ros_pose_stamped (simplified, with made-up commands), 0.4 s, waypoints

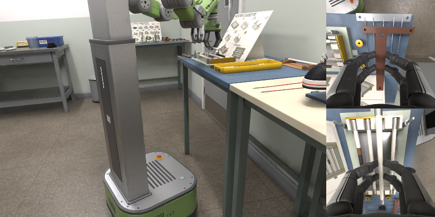R 500 41 906, 0 -2 -100, -93 36 -1, 5, tips 18 -10 146, 18 11 146, -18 11 146, -18 -10 146. L 594 301 925, 1 0 -100, 36 93 0, 16, tips 18 16 146, 18 -16 146, -18 -16 146, -18 16 146. Base. Camera -446 -997 1055, 46 81 -35, 86 -51 -6
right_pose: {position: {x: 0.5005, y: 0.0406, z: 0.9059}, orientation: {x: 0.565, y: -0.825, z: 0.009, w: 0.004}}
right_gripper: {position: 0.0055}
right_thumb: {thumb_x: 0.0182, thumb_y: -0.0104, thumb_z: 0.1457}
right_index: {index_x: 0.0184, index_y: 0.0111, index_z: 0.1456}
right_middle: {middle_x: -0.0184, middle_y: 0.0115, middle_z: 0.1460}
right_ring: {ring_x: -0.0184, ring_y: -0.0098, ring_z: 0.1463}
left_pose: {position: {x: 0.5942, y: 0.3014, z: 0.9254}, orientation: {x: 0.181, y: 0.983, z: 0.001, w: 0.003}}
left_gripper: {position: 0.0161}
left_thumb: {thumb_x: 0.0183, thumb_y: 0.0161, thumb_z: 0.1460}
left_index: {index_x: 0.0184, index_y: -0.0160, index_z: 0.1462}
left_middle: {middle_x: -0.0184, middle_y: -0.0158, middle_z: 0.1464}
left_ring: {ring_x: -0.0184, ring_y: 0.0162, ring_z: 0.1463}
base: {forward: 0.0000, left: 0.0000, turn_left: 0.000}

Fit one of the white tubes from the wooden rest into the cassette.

right_pose: {position: {x: 0.5005, y: 0.0551, z: 0.8878}, orientation: {x: 0.565, y: -0.825, z: 0.007, w: -0.001}}
right_gripper: {position: 0.0000}
right_thumb: {thumb_x: 0.0182, thumb_y: -0.0017, thumb_z: 0.1420}
right_index: {index_x: 0.0184, index_y: -0.0025, index_z: 0.1397}
right_middle: {middle_x: -0.0184, middle_y: -0.0036, middle_z: 0.1396}
right_ring: {ring_x: -0.0184, ring_y: 0.0058, ring_z: 0.1394}
left_pose: {position: {x: 0.5942, y: 0.3003, z: 0.9258}, orientation: {x: 0.174, y: 0.985, z: -0.001, w: 0.001}}
left_gripper: {position: 0.0014}
left_thumb: {thumb_x: 0.0183, thumb_y: -0.0008, thumb_z: 0.1385}
left_index: {index_x: 0.0184, index_y: 0.0072, index_z: 0.1361}
left_middle: {middle_x: -0.0184, middle_y: 0.0092, middle_z: 0.1351}
left_ring: {ring_x: -0.0184, ring_y: -0.0087, ring_z: 0.1348}
base: {forward: 0.0001, left: -0.0002, turn_left: -0.001}
